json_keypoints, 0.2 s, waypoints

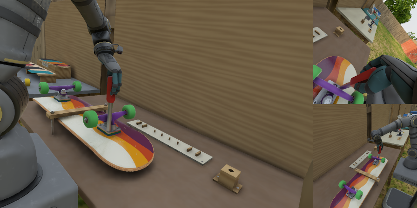R 369 97 236, 1 2 -100, -16 -99 -2, 23, tips 13 20 105, 18 55 106, 3 56 105. Base. Camera 33 -398 377, 72 64 -28, 68 -72 14
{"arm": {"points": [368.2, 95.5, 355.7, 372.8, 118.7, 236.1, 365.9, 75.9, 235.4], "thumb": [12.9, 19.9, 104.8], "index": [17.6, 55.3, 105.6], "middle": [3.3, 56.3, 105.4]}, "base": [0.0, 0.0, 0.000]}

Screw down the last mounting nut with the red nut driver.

{"arm": {"points": [367.1, 98.3, 354.3, 371.8, 112.2, 234.4, 364.1, 84.9, 234.3], "thumb": [13.9, 28.9, 102.8], "index": [17.0, 49.3, 103.6], "middle": [3.3, 53.4, 104.5]}, "base": [0.0, 0.2, 0.000]}
